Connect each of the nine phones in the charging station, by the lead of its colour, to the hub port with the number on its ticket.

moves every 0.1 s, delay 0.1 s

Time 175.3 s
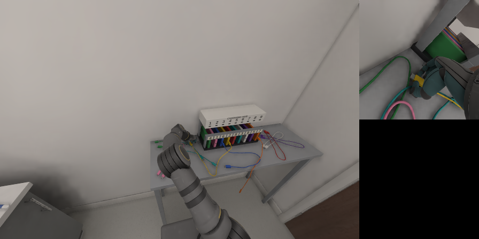C536 R521662398495599513595500530006t514524590i516548592m506537561e497585309

R502495500m500500497
R502489499t501512495m500500497
R502482498i502488493
R502479497
R502479496m500500498
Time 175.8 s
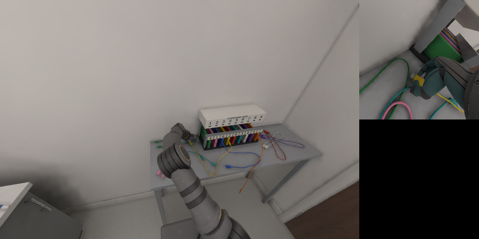C536 R521658397496599513595500530005t514525591i518548593m506537557e498582308

R501485497
hold
Ri496489493m500500498
R501499500
hold
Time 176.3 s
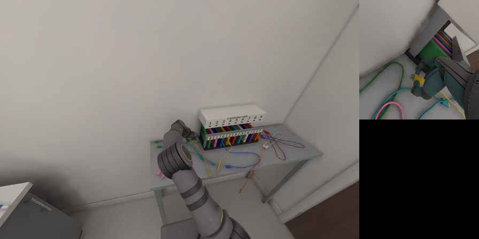C536 R522653396496599513595500530004t513525591i518548593m506537554e498580306

hold
Ri503487491m500501499
hold
hold
hold
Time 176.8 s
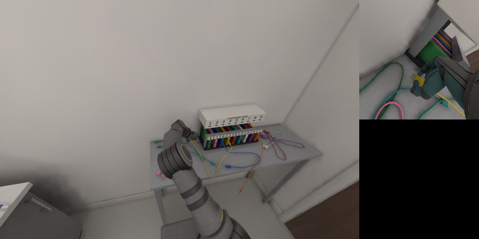C536 R522653396496599513595500530005t514525591i515549593m506538553e498580306

hold
hold
R500494498500502500500
R499486495500504500500
R496473489500509500500
R494464484500512500500t500511494i503487491
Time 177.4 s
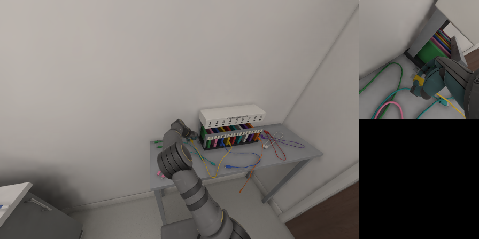C536 R521650395496599514596500527006t514525591i515549593m506538553e498578304

R491459479500515500500
R488459474500516500500
R484463469499517500500
R480467464499517500500
R478470461499516500500
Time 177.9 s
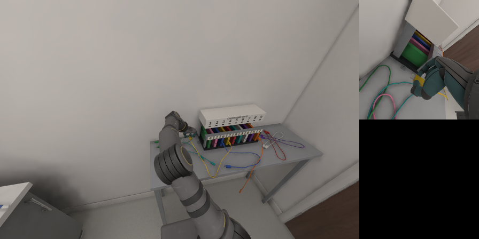C536 R516633385499599514600500504005t513525591i515549593m506538553e497572296

R477472459500516499500t500511495i503486491
R476474459500516500500
R476478459499517500500
R476485460499519500500
R477495460499520500500
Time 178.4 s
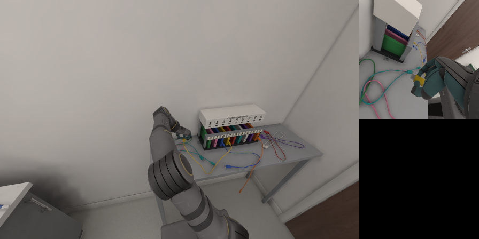C536 R506622367503599514598500480005t512525591i515549593m506538553e496567286

R478505461499522500500
R479512462499523500500
R481518466499523500500t500510495
R484523471499523500500
R492530482499522500500
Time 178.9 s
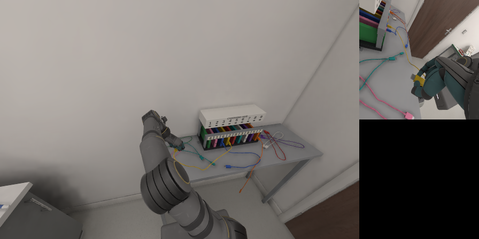C536 R496625350507599512586500449005t512525591i515549593m506538553e493568282

R498537492500522500500
R505543502500521500500
R509546507500520500500
R514548510500516501500
R516548510500511501500
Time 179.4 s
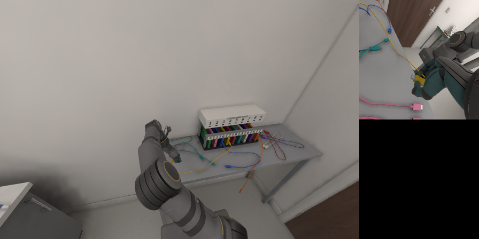C536 R497643348511599509565499424005t511525591i515549593m506538553e488577290

R517544509500506501500
R515537508
R511526505
R506517503
R502509501
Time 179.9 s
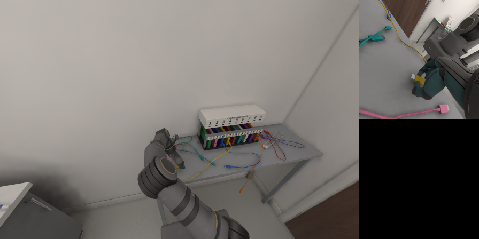C536 R503660351511599508559500419005t511525591i515549593m506538553e486583296

R501505501
hold
hold
R500500500
hold
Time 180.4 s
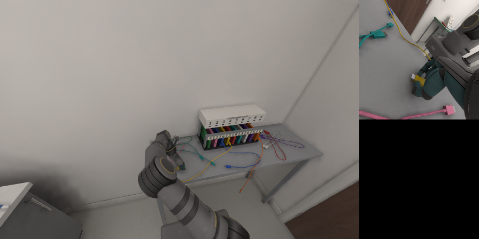C536 R503661351511599508559500419005t511525591i515549593m506538553e486584296

hold
hold
Rt500509496i502488492
Rt500504498i501495497
Rt500499500i499500500
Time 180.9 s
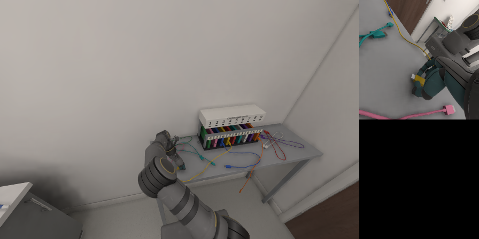C536 R503662351511599508559500419005t510526591i517549593m506538553e486584296

Ri499501500
Rt500497500i499502500
Rt500497500i499503500
Rt500495500i499505500
Rt502496500i499506499m500499504
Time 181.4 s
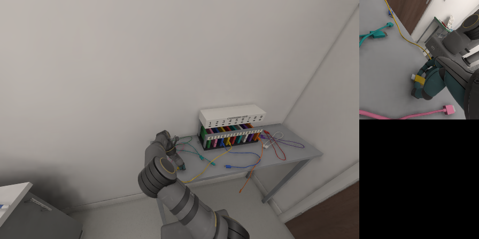C536 R503662351511599508559500419011t510522591i515552593m506538553e486584296

Rt503499500m500500505
Rt503502500i500502499m500500505
Rt502503500i500500499m499500505
Rm499499504
Rt501502500m500499504
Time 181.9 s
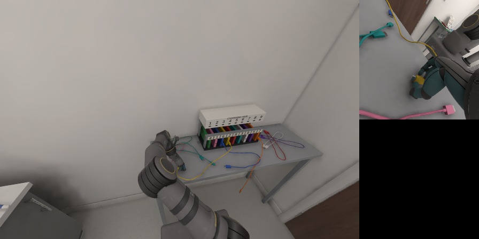C536 R503662351511599508559500419012t514522591i515556592m505537560e486584296

Rm500500502
Rm500500503
R501497500
R501492500t501501499m500500503
R501486501499497500500
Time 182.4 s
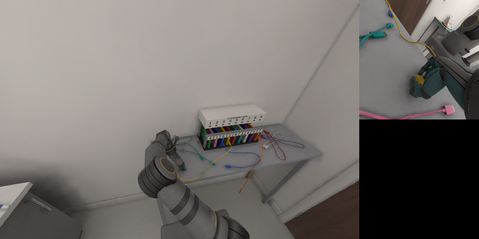C536 R503660351511599508559500419011t514523591i515556592m505537563e486584296

R500482502498493500500
R499482505494484500500m500500499
R498485507491475500500
R498489510488467500500
R497491511486464500500
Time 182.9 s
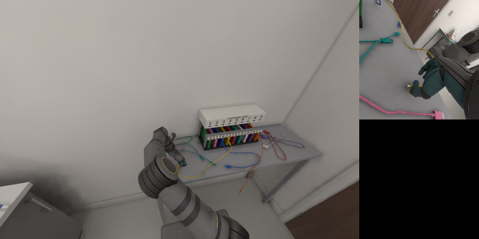C536 R502654353510600501578493438010t515524590i515556592m505537562e487581294

R497492511485462500500
R497493511484462500500
R497493511484463500500
R497493511483463500500e500497496
R496492511483464500500e500497496
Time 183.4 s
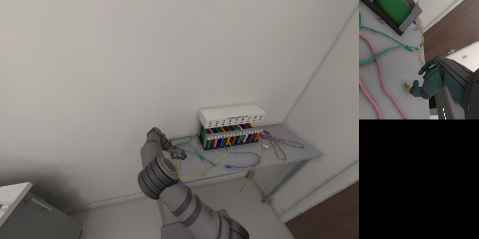C536 R500650357514598484599485493010t515524590i515556592m505537562e487580294

R496493511482463500500
R495493511481464499500
R496493511480464499500
R496493511480465499500
R496493510481466499500
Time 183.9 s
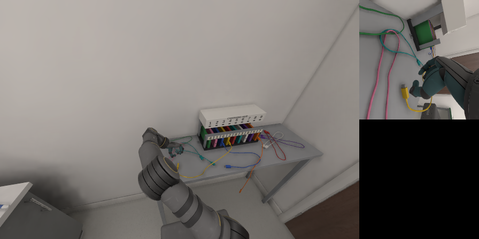C536 R499647362529590467586490550010t515524590i515556592m505537562e489578293

R496494508483472498500
R497496506487479498500
R499497504492488499500
R500499502497494500500
hold
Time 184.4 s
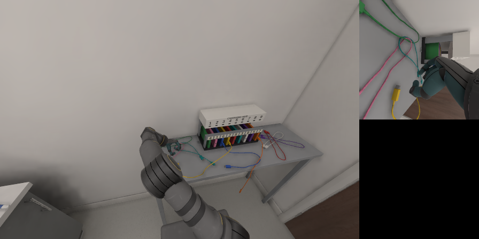C536 R498645364542583462567500574010t515524590i515556592m505537562e490576293

hold
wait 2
B498495500
B494484500
B490469500
B485456499
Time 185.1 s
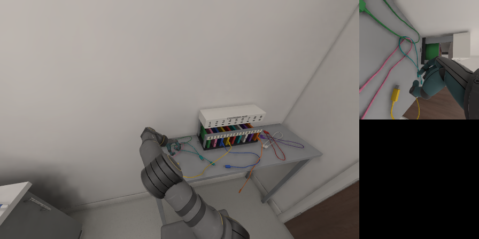C536 R498645364542583463567500574010t515524590i515556592m505537562e493576292

B482446499
B479440499
B479437499
B479439499
B482445499
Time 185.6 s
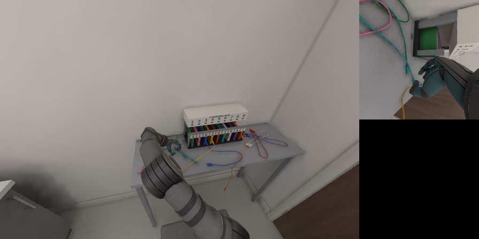C536 R498645364541583463567500574010t515524590i515556592m505537562e493576292

B484454500
B489465500
B493479500
hold
R498500501
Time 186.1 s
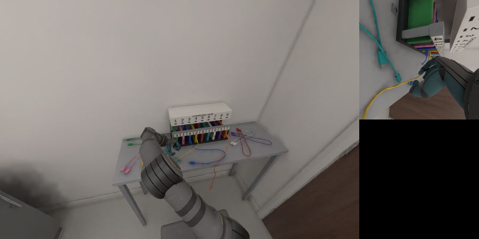C536 R497645364541583463567500574010t515524590i515556592m505537562e489576293

hold
hold
hold
R499504501500499500500
R496509503500498500500
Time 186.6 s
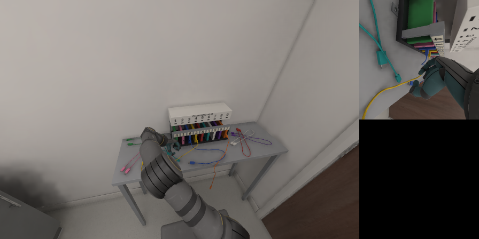C536 R497645364542583463567500574010t515524590i515556592m505537562e490576293

R492515504500497500500
R491518505500496500500
R491521504500496500500
R493522504500497501500
R497522501500498501500
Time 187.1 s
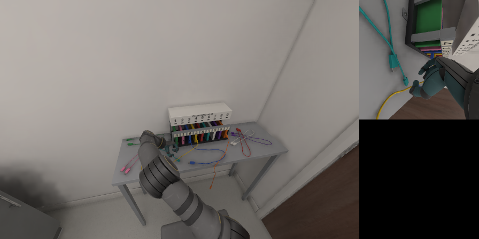C536 R494652366544583465563500578010t515524590i515556592m505537562e487581295

R502521499
R508516494
R511510492
R513505490
R512504492
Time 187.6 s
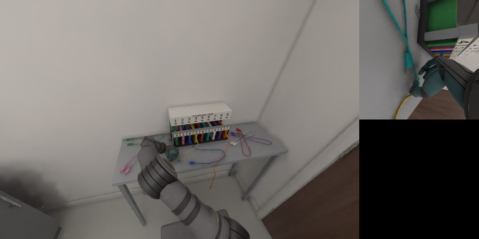C536 R496660364543583465562500578010t515524590i515556592m505537562e487581294

R509504494
R505503497
R502502499
hold
hold
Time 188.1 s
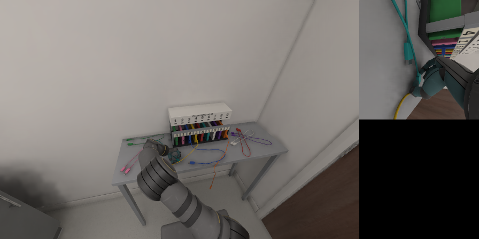C536 R498661362543583465562500578010t515524590i515556591m505537562e487580293

Rt499499500
Rt499499501
R502500499
R503499498
R504499498
R503500498
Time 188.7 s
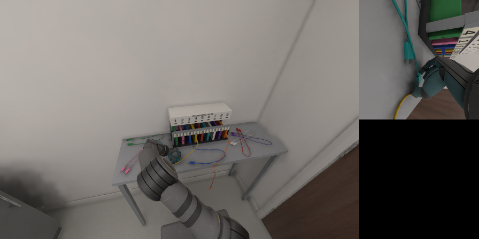C536 R499661361543583465562500578010t514523591i515556591m505537562e487580292

hold
R502501500
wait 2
Rt501500500
Rt501501500i500499501
R501500500t501505500i500495501
hold
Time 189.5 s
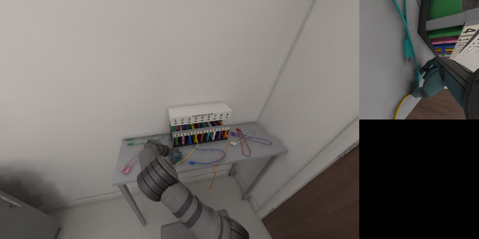C536 R499661361543583465562500578009t514524591i515555592m505537562e487580292

Ri500495500
Ri501494500
Ri501494500
Rt500498499i501498499
Rt500504498i501494497m500500499
